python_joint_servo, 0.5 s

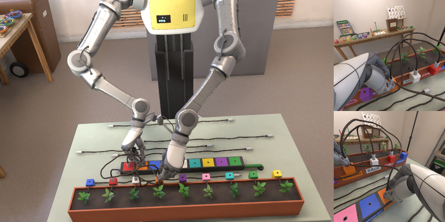R joints 50 40 -88 90 6 -69 152, 701 -171 52, 39 30 -87, 64 -77 3, 0, tips 16 38 136, 17 60 137, 7 48 67, -11 46 60. L joints 74 14 -102 50 49 -20 99, 824 -82 120, 2 -46 -89, -100 0 -3, 3, tips 16 -37 134, 18 -63 134, 7 -48 68, -11 -47 60. Torso joints 803. Base. Camera 1483 -14 995, -76 -3 -65, 1 100 -6
right.servo_j([0.864, 0.694, -1.528, 1.575, 0.111, -1.200, 2.652])
right.gripper.move(0.000)
right.move_thumb(0.016, 0.038, 0.136)
right.move_index(0.017, 0.060, 0.137)
right.move_middle(0.007, 0.048, 0.067)
right.move_ring(-0.011, 0.046, 0.060)
left.servo_j([1.296, 0.240, -1.779, 0.865, 0.850, -0.341, 1.733])
left.gripper.move(0.003)
left.move_thumb(0.016, -0.037, 0.134)
left.move_index(0.018, -0.063, 0.134)
left.move_middle(0.007, -0.048, 0.068)
left.move_ring(-0.011, -0.047, 0.060)
torso.move(0.803)
base.move(0.000, 0.000, 0.000)

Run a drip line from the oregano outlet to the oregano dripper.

right.servo_j([0.860, 0.686, -1.534, 1.560, 0.111, -1.193, 2.653])
right.move_thumb(0.021, 0.077, 0.118)
right.move_index(0.025, 0.022, 0.117)
left.servo_j([1.298, 0.238, -1.781, 0.863, 0.856, -0.342, 1.730])
left.gripper.move(0.007)
left.move_thumb(0.016, -0.034, 0.134)
left.move_index(0.018, -0.067, 0.134)
